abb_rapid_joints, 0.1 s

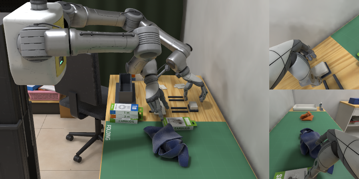R joints 93 8 -110 93 87 -100 -134, 577 -10 923, 50 -19 -85, -37 -93 0, 71, tips 9 -8 134, 16 111 135, 7 47 80, -10 44 72. L joints 71 46 -85 71 -124 44 -123, 754 196 886, 0 0 -100, -100 2 0, 62, tips 12 -12 134, 25 -90 136, 6 -90 135, -11 -90 131. Torso joints 798. Base. Camera 387 -1276 1636, 4 90 -43, 100 -3 2
T_ROB_R: MoveAbsJ [93.0,8.1,-109.8,93.3,87.4,-100.2,-133.5], vmax, fine, tool0;
T_ROB_R: g_MoveTo 70.6;
T_ROB_R: Set_thumb [9.0,-8.1,133.6];
T_ROB_R: Set_index [16.4,110.6,134.6];
T_ROB_R: Set_middle [6.6,46.9,80.3];
T_ROB_R: Set_ring [-10.3,43.5,71.5];
T_ROB_L: MoveAbsJ [71.1,46.0,-84.6,70.9,-124.0,43.7,-123.2], vmax, fine, tool0;
T_ROB_L: g_MoveTo 61.6;
T_ROB_L: Set_thumb [12.3,-12.1,133.8];
T_ROB_L: Set_index [24.7,-89.8,135.5];
T_ROB_L: Set_middle [6.4,-90.0,135.3];
T_ROB_L: Set_ring [-11.2,-90.2,131.3];
Set_torso [797.8];
Set_base [0.0,0.0,0.0];

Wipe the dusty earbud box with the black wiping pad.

T_ROB_R: MoveAbsJ [92.1,4.6,-115.6,94.7,75.3,-95.4,-138.4], vmax, fine, tool0;
T_ROB_R: g_MoveTo 70.8;
T_ROB_R: Set_thumb [8.7,-8.1,134.0];
T_ROB_R: Set_index [16.4,110.8,135.3];
T_ROB_R: Set_middle [6.6,46.9,80.2];
T_ROB_R: Set_ring [-10.3,43.7,71.8];
T_ROB_L: MoveAbsJ [71.4,46.2,-84.5,71.3,-123.8,44.1,-123.3], vmax, fine, tool0;
T_ROB_L: Set_thumb [12.6,-12.2,133.9];
T_ROB_L: Set_index [25.2,-90.1,135.5];
T_ROB_L: Set_middle [6.4,-89.3,135.3];
T_ROB_L: Set_ring [-11.3,-90.4,131.3];
Set_torso [792.4];
Set_base [-0.1,-0.1,0.0];
